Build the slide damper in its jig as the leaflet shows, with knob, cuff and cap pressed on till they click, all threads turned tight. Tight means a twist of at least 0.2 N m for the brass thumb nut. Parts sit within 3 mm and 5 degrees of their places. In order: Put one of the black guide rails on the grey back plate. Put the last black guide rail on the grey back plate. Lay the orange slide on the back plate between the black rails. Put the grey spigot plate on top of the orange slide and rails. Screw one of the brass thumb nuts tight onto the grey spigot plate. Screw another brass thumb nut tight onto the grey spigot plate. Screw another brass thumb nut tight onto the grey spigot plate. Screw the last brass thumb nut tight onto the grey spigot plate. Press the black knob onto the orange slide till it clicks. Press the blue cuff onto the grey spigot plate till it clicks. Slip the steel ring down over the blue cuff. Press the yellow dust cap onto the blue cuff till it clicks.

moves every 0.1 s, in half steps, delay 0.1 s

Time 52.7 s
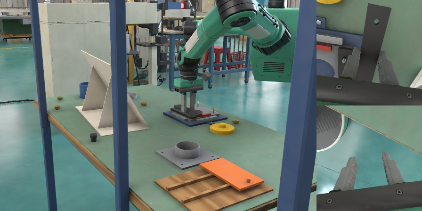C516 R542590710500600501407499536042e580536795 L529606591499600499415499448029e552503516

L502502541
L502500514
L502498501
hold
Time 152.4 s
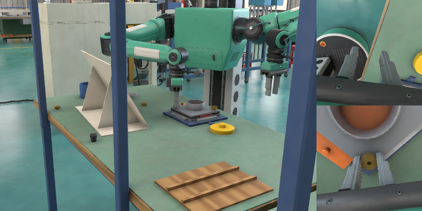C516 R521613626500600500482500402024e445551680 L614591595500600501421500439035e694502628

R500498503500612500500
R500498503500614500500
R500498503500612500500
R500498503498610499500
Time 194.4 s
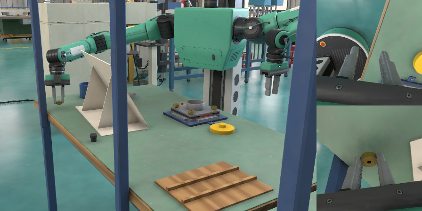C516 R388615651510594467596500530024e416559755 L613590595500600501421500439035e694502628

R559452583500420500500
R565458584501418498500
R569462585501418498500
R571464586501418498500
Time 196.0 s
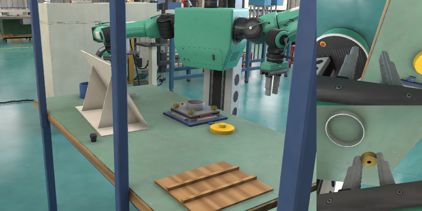C516 R453593706514594531409500541024e418547780 L614590596500600501421500439035e694502628

R596506474500418500500e475480378
R592506466500418500500e481460357
R591508457500418500500e491448340
R585508451498420499500e507432334
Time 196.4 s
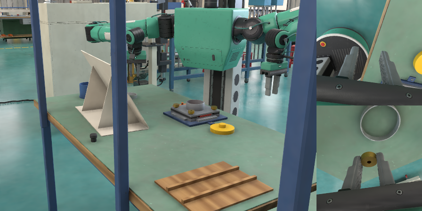C516 R473594700493594534402499481024e413544754 L614591596500600501421500439035e694502628

R583508447500420497500e524424332
R580510445501420498500e541440336
R578508441498418499500e558468347
R578508438498418499500e563492363
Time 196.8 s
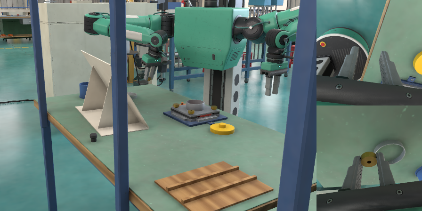C516 R488596690477594526425500434024e419530718 L614590595500600501421500439035e694502628

R579506436498420499500e576472372
R580508435498420499500e582462384
R577504432498420499500e576474407
R577502432498418499500
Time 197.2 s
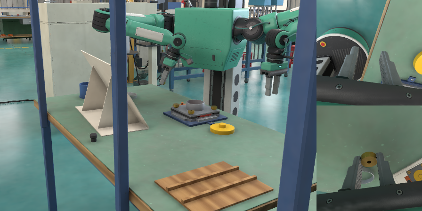C516 R508598675466594505484500401024e435525690 L614590595500600501421500439035e694502628

R577504432500418500500
R580502432500418500500
R581502430498418499500
R581500430498418499500
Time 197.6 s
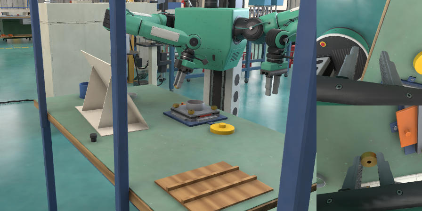C516 R525599660469594486543501410024e451523674 L614590595500600501421500439035e694502628

R578500431498418499500
R576498434498422499500
R563498444498434499500
R546498461498452499500
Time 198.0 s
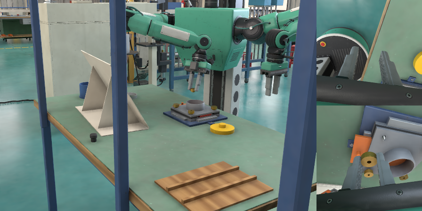C516 R542600645482594471586500449024e462522667 L614590595500600501421500439035e694502628

R523498479498474499500
R506496495
hold
R500498503500500500500
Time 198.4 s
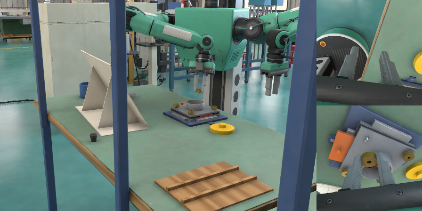C516 R547600641488594468593500464024e464521666 L614590595500600501421500439035e694502628

hold
R499502502
R498516503
R499530502
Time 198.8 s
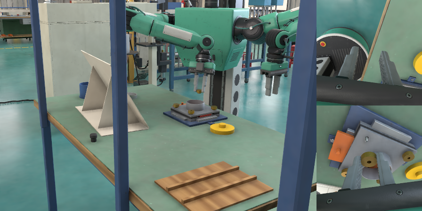C516 R546600641488594468593500464024e464522665 L614591595500600501421500439035e694502628

R499534502
R499532502
R499524502
R499518502
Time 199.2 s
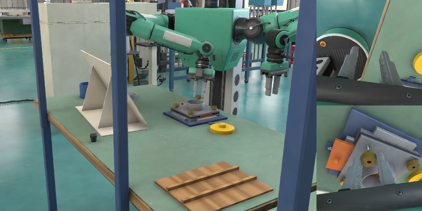C516 R546608641488594468593500464024e465526665 L614591595500600501421500439035e694502628

R499516502
R500516503
R500510503
hold
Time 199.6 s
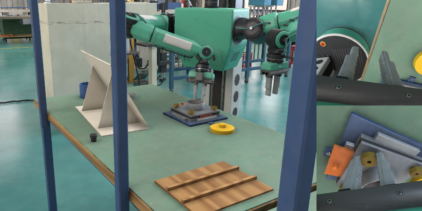C516 R546611641487594468593500464024e465528664 L614590595500600501421500439035e694502628

hold
R500500503500500500511
hold
hold
hold
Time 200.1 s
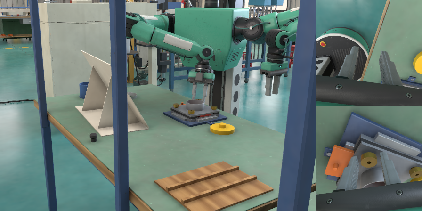C516 R546611641487594468593500464035e466529664 L614591595500600501421500439035e694502628

R499498502505500496500
R500500503517500490500
R499502504525500489500
R501502506528500488500
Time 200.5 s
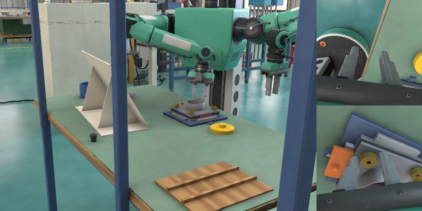C516 R546611641490596473593499464035e464529665 L614590595500600501421500439035e694502628

R501500506530500490500
R501500506531500488500
R502500504523500489500
R500500503511500495500
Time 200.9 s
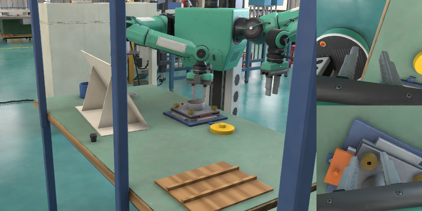C516 R547612642498600496593500464035e460533667 L614591595500600501421500439035e694502628

hold
hold
hold
hold
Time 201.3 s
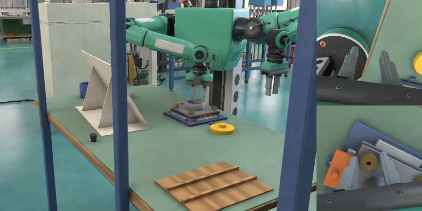C516 R547612642500600501593500464035e460535667 L614590595500600501421500439035e694502628

R498498503
R496500505
hold
hold
hold
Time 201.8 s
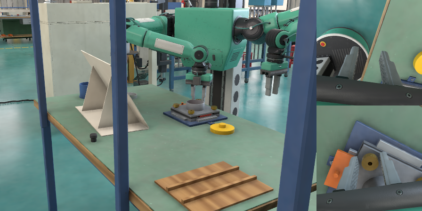C516 R546612642500600500593500464035e459535667 L614590595500600501421500439035e694502628

R500498503500462500500
R500498503500422500500
R499498502500408500500
R499498502499406502500
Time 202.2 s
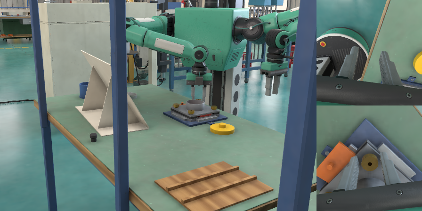C516 R546612642500600501600500500035e459534667 L614591595500600501421500439035e694502628

R499498502499406502500
R500498503500406500500
R500498503500406500500
R499500502500412500465e504488498
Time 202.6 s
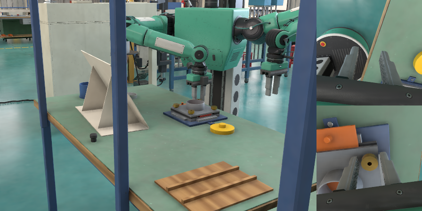C516 R546612642500600500577500564035e460532667 L614591595500600501421500439035e694502628

R500500503500446500500
R500498503500488500500
R500498503500546500500
R500498503500594500500
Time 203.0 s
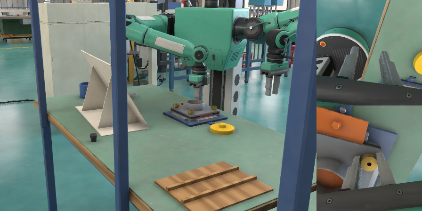C516 R546612642500600501557500582025e460531667 L614591595500600501421500439035e694502628

R500498503498616499500
R499498502498618499500
R499498502500620500500
R499498502500618500500
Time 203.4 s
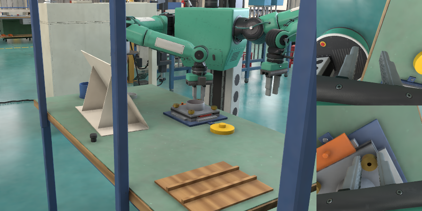C516 R546612642500600500599500513025e460533667 L614591595500600501421500439035e694502628

R499498502498620499500
R499498502498618499500e500508500
R499498502498618499500
R499498502498618499500
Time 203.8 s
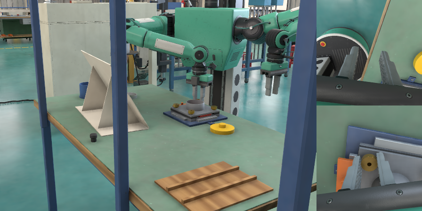C516 R546612642500600500573500432025e459535667 L614591595500600501421500439035e694502628

R499498502498618499500
R499498502498620499500e496508502
R499498502498620499500
R499498502498620499500
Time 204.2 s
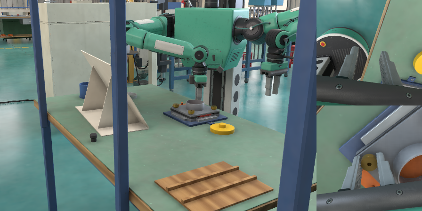C516 R546612642500600501495501400025e459537668 L614591595500600501421500439035e694502628

R499498504498620499500
R499498504498618499500
R500498503498620499500
R499498504500618500500
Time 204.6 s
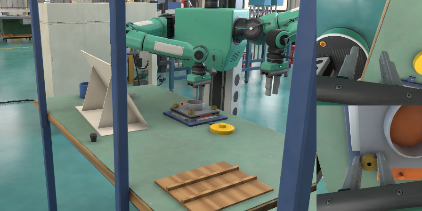C516 R546612642500600500420500441025e458541668 L614591595500600501421500439035e694502628

R499498504500618500500
R499498504500618500500
R499498504500618500500
R502498504500620500500e502516501
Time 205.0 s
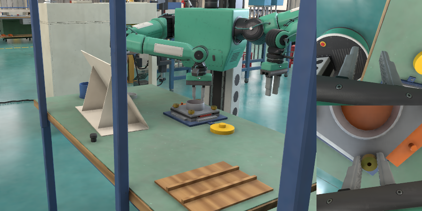C516 R546612642500600500403500523025e458545669 L614591595500600501421500439035e694502628

R502498504498620499500
R502498504498618499500
R500498503498616499500
R500498503500610497500
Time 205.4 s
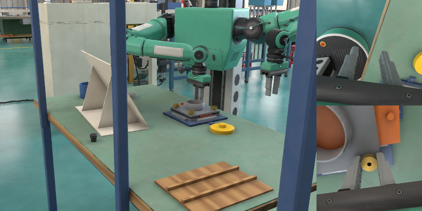C516 R546612642499600500456500590025e458549670 L614591595500600501421500439035e694502628

R500498503498570499500e498512503
R500498503498526499500
hold
hold
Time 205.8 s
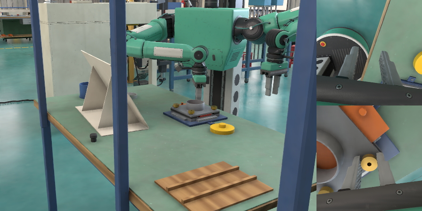C516 R546612642500600500497500600025e457552670 L614591595500600501421500439035e694502628

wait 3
R503498502
hold
hold
R500496503500452500510
R500496503500402500500
R500496503500384500500
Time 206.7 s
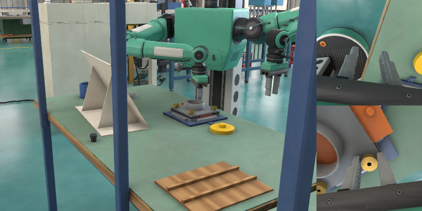C516 R546612642500600501474499596035e458551670 L614591595500600501421500439035e694502628

R500498503500382500500
R499500502498382499500
R499500502498380499500
R499498502499382502500
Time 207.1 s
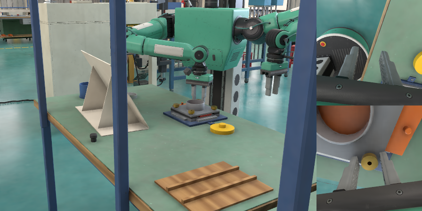C516 R547612642500600500409500541035e458547669 L614591595500600501421500439035e694502628

R500498503499382502500
R500498503500382500500
R500498503500382500500e500476497
R499498502500382500500
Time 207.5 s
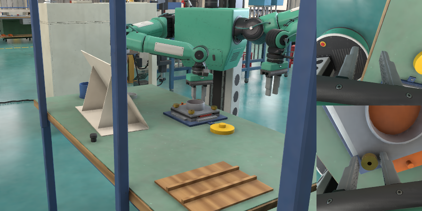C516 R547612642500600500410500456035e458543668 L614591595500600501421500439035e694502628

R500498503500382500500
R500498503500382500500
R500498503500382500500
R499498502500382500500
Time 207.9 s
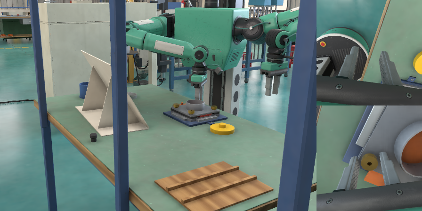C516 R547612642500600500476500403035e459539668 L614590595500600501421500439035e694502628

R499498502500382500500
R500498503499382502500
R500498503500382500500
R500498503500382500500
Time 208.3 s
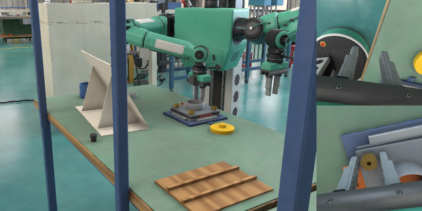C516 R547612642500600500560500420035e459536667 L614590595500600501421500439035e694502628

R499498502500382500500
R499498502500380500500
R499498502500382500500
R500500503499382502500e505484496
